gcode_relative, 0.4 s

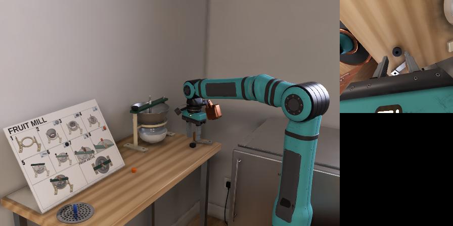R 440 -377 56, 0 0 -100, 76 -65 0, 45. Camera 319 1207 689, 14 -94 -31, -99 -15 1

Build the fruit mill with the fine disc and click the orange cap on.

G91 G1 X0.4 Y-0.5 Z-6.1
